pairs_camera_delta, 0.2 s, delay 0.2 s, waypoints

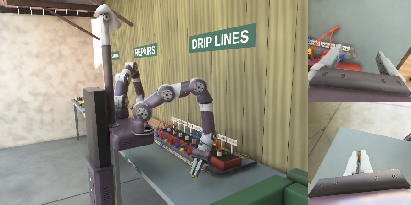R 199 351 1135, -44 78 -44, -80 -11 60, 11. L -104 161 1921, 3 99 17, -46 -13 88, 94. Base. Camera 636, -4 -98 -17

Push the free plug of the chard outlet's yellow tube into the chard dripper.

R: position x=+6 y=-76 z=+22 rotation rx=+11.2 ry=+13.0 rz=-4.8 grip=-11 | L: position x=+0 y=+0 z=+0 rotation rx=+0.0 ry=+0.0 rz=-0.1 | base forward=+0 left=+0 turn_left=+0.0
